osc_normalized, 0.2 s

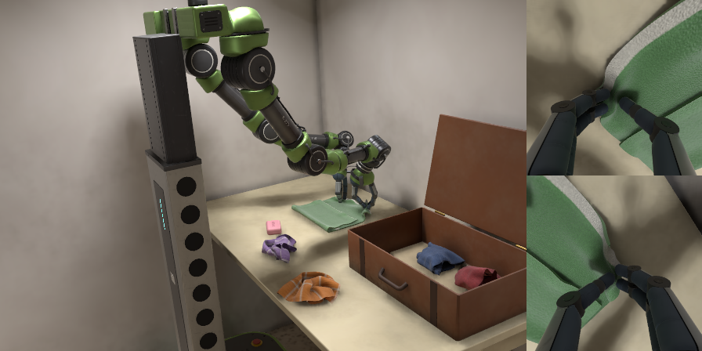R 589 -56 50, 13 1 -99, 76 -64 10, 0, tips 0 -8 146, 12 9 147, -12 9 147. L 594 129 19, 0 0 -100, -72 -69 0, 13, tips 0 16 146, 12 -14 147, -12 -15 146. Base. Camera -509 -1608 815, 38 87 -31, 90 -43 -9

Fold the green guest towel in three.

[0.000, 0.000, 0.000, 0.000, 0.000, 0.000, 1.00, 0.000, 0.000, 0.000, 0.000, 0.000, 0.000, 0.000, 0.000, 0.000, -0.011, -0.004, 0.001, 0.000, 0.000, 0.000, 0.95, 0.000, -0.019, -0.005, 0.000, 0.017, 0.001, 0.000, 0.022, 0.000, 0.000, 0.000, 0.000]
